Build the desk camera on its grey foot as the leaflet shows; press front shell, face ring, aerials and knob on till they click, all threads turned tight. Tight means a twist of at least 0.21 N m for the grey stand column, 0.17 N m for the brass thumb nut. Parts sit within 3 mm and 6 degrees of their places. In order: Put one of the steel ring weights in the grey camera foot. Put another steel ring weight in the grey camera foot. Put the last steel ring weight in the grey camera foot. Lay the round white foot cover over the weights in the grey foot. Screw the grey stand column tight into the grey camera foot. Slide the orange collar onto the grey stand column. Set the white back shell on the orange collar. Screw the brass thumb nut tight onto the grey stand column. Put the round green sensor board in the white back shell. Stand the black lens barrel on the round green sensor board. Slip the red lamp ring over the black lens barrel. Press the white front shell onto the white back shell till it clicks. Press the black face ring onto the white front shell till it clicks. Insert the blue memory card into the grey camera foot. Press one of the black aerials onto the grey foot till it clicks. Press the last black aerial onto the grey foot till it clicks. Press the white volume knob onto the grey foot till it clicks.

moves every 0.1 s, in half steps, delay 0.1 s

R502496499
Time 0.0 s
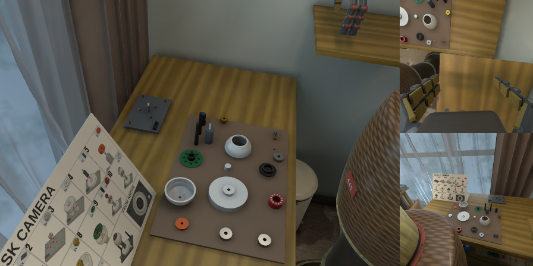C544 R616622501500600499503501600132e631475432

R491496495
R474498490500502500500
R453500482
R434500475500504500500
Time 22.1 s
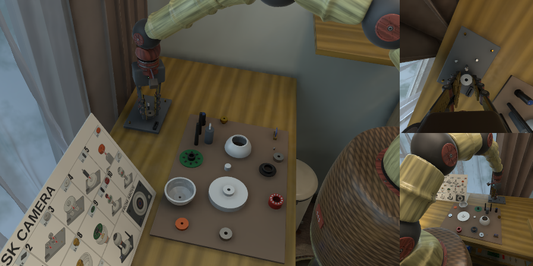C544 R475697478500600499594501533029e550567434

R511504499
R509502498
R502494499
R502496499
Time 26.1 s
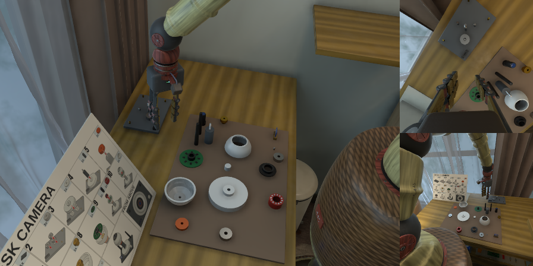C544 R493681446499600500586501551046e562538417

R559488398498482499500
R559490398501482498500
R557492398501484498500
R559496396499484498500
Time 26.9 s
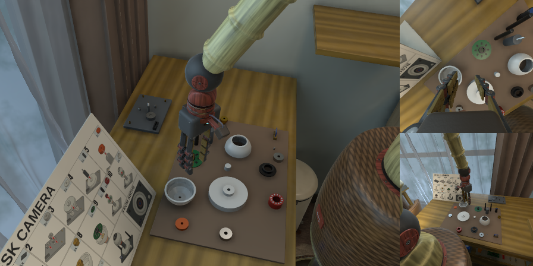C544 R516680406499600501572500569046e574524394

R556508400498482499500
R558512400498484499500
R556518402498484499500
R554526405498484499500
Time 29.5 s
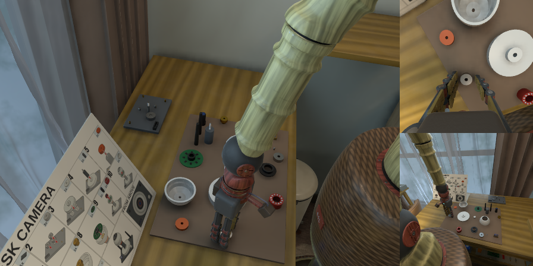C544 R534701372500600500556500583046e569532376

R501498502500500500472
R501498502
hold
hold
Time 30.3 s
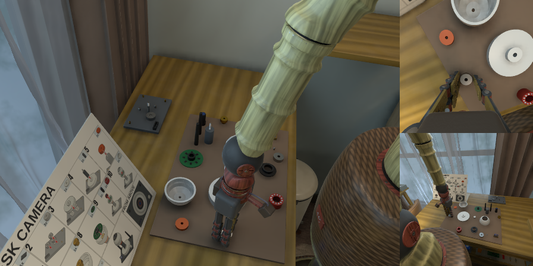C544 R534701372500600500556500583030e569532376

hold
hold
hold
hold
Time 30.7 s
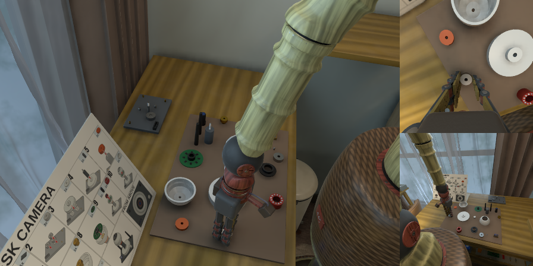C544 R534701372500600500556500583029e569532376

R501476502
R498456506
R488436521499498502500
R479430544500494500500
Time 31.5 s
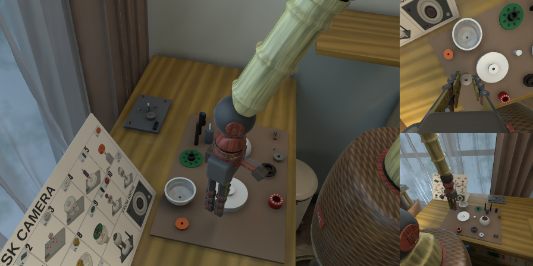C544 R525682387500600499551501586029e577522386

R442470598502490501500
R444474598502490501500
R444478598502490501500
R442480600502492501500
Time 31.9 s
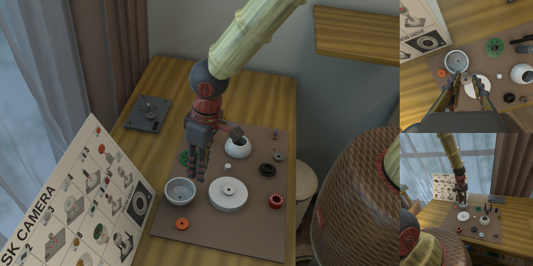C544 R512676410500600499544501590029e574523396

R442482600502492501500
R442484598503490503500
R442488598503490503500
R444490598502490501500
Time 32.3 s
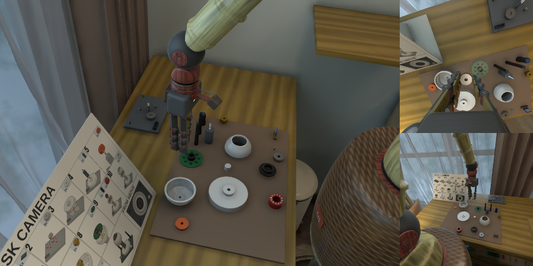C544 R501674428500600499538501592029e568528407

R444494598502490501500
R442496598502492501500
R443496596501492502500
R443498596501490502500
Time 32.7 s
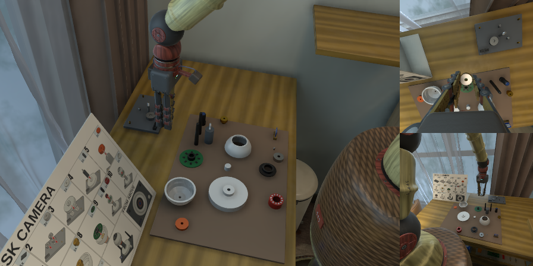C544 R487673452501600499531501595029e561538418

R443504596501490502500
R443508596502490501500
R444514594504492501500
R444520592503492503500
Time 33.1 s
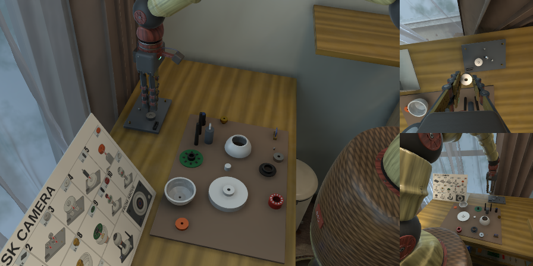C544 R474676473501600499525501597029e554552429

R451532582501492502500
R459542569501492502500
R474558540503494503500
R489564516
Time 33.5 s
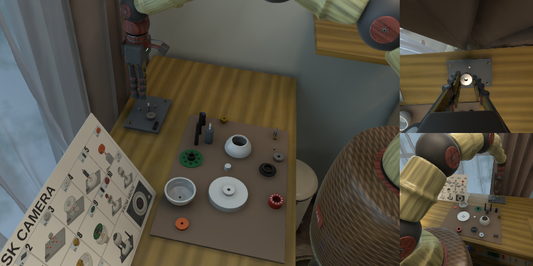C544 R466683487501600499520501598029e548572437

R500556500
R503538497
R503518497
hold
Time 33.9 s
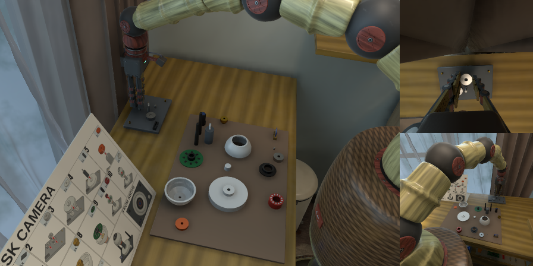C544 R465695488500600500519500598029e546578438

hold
hold
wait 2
R502494494
R504494493
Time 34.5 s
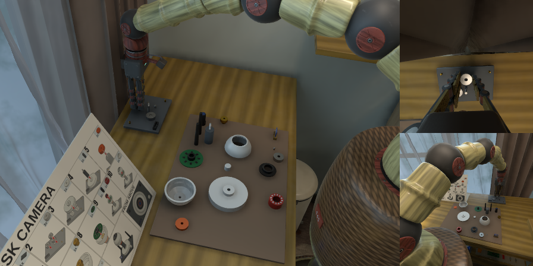C544 R465695488500600500519500598029e546578438

R504494495
hold
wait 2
R503496497
R503500497
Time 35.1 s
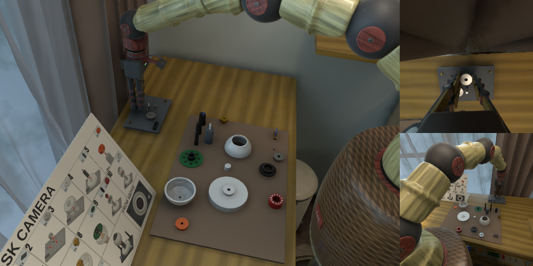C544 R465695487500600500519500598029e546577438

R503502497
R502506499
R502506499
R502506499
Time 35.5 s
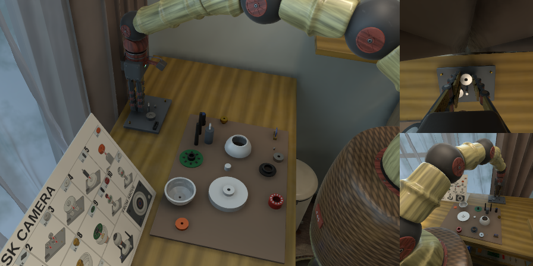C544 R465697487500600500519500598029e546579438

R503504497
R503506497
R503506497
R503506497
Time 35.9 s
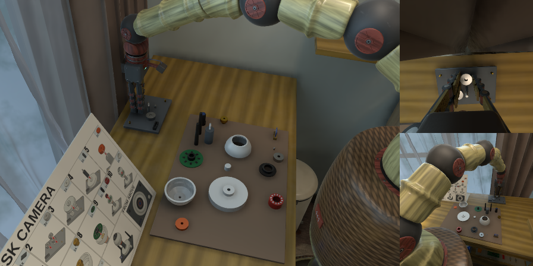C544 R465699487500600500519500598029e546580438

R503502497
R503500497
hold
hold
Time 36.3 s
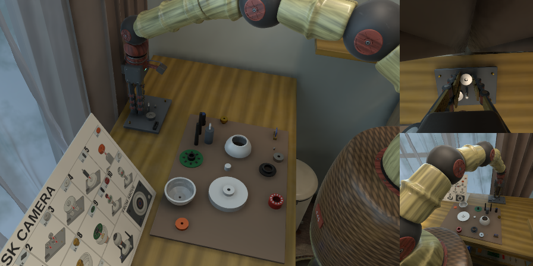C544 R465699487500600500519500598029e546581438

R503498497500500500512
R502496499
R502494499
hold
hold
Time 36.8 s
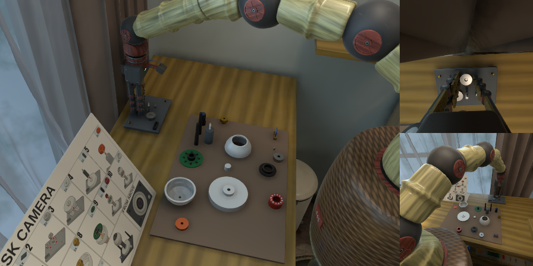C544 R465699487500600500519500598041e546581438

hold
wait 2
R503478497
R506456495500498500505
R522436490500492500500
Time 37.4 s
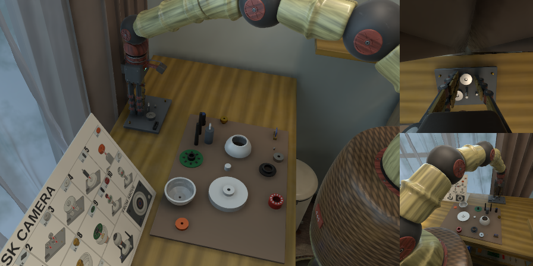C544 R465697487500600500519500598041e546577438

R545430480500484500500
R569430470500478500500
R585436464500476500500
R595448461499474498500
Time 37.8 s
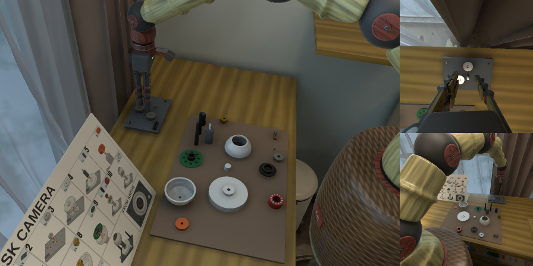C544 R478682482499600501504500600046e555556434

R595458459499474498500
R597466459499476498500
R600470458499476498500
R602476457499474498500
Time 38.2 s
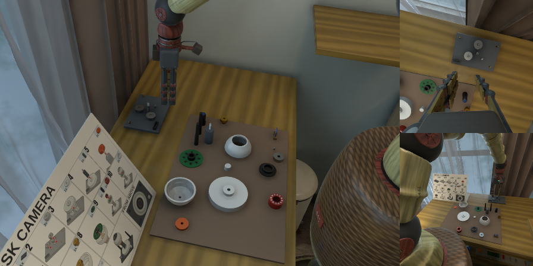C544 R498675474499600500487500599046e567538429

R604480457501474498500
R604486457501474498500
R604490457499474498500
R605494455499476498500
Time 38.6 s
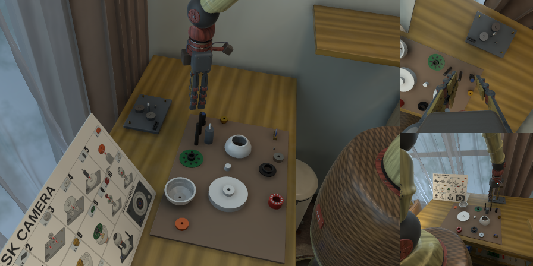C544 R516672466499600500470499595046e580527423

R602498457499476498500
R602502457501474498500
R602508457501474498500
R604514457501476498500
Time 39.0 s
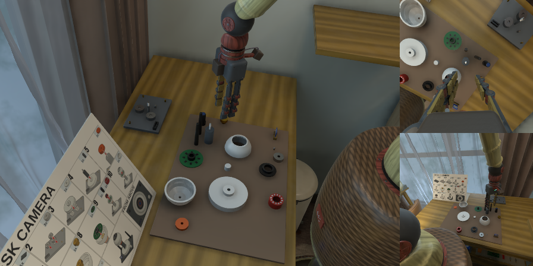C544 R538673457499600500453499588046e591519418

R602518457499476498500
R600522458499474498500
R597528459501474498500
R595538461501476498500
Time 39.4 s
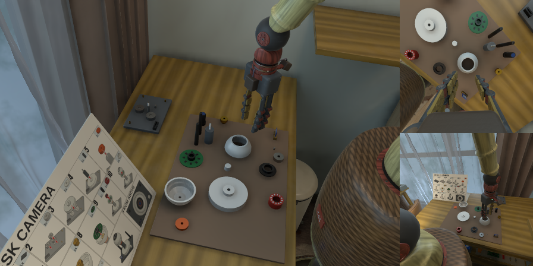C544 R561678447499600500436499577046e599517415

R590544462501476498500
R574550467501478498500
R555554476501482498500
R531548488
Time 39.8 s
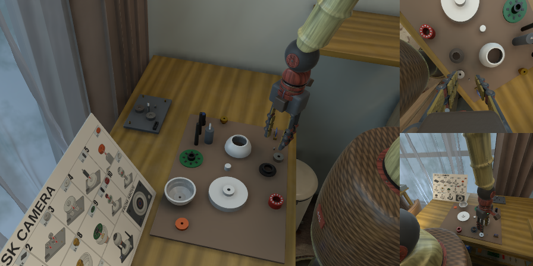C544 R575688441500600500425500567046e600521418

R512534495
R502516499500500500500
R501504498
hold
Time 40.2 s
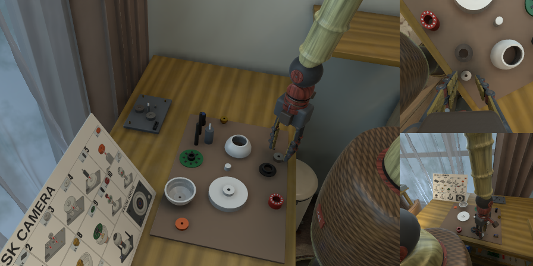C544 R578695440500600500424500565046e598524421

hold
R501510496
R502522494
R504526493
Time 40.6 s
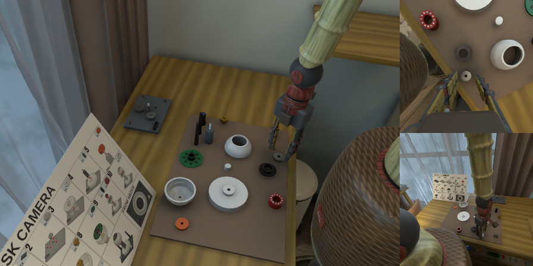C544 R578696440500600500424500565046e596526423

R503520497
R502510499
hold
hold
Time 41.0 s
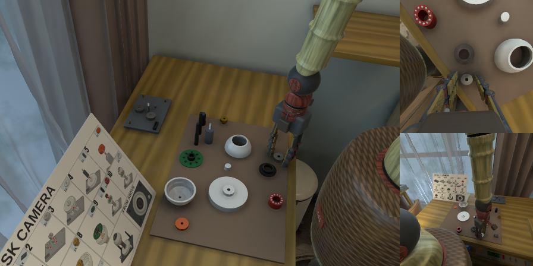C544 R578700440500600500424500565046e594529424

R501498498500500500472
R501498498
hold
hold
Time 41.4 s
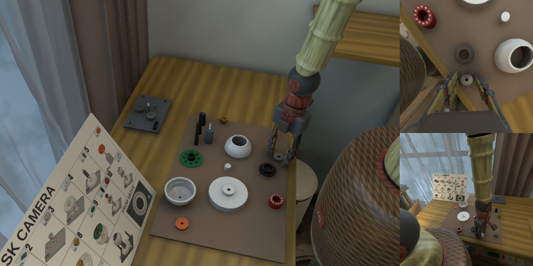C544 R578700440500600500424501565046e594529424

hold
hold
hold
hold
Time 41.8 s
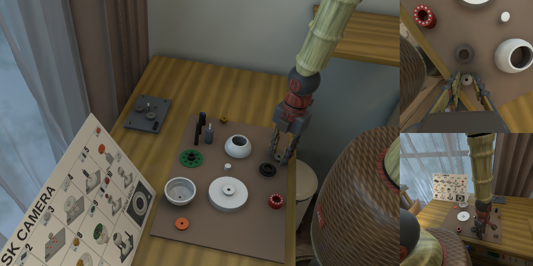C544 R578700440500600500424500565030e594529424

hold
hold
hold
hold
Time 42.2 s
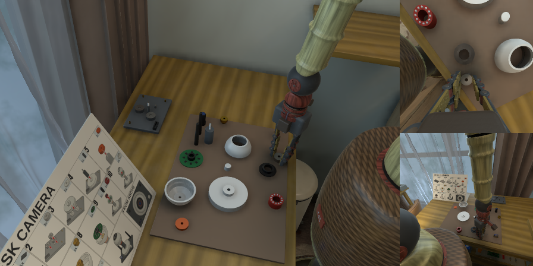C544 R578700439500600500424500565029e594529424

hold
hold
R502498501
hold
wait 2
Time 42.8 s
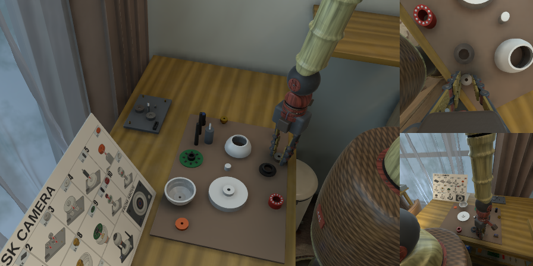C544 R578700440500600499424501565029e594529424

R501480498
R499460502
R486444519
R470442537
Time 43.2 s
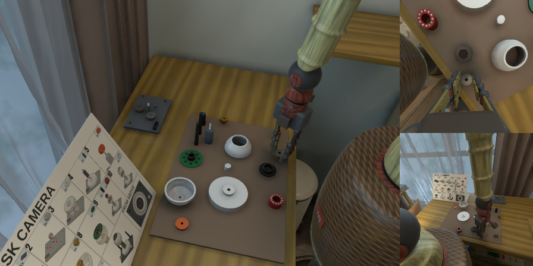C544 R576692442500600500424500565029e598524421

R448448556
R432458568
R423468571
R420474568
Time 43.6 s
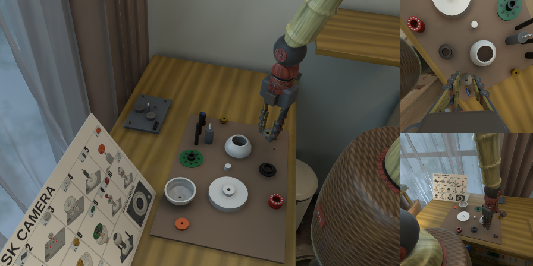C544 R564685455501600499424501565029e596522423

R418478566
R415480563
R412484558
R409486557
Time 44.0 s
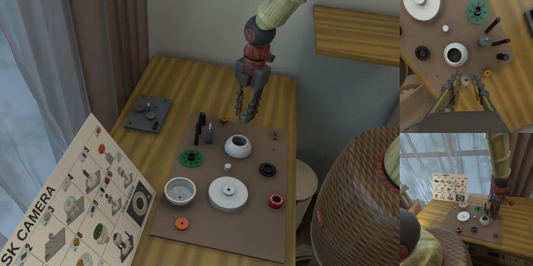C544 R546682468501600499424501565029e588526428

R406490552
R404492549
R404494545
R402496542
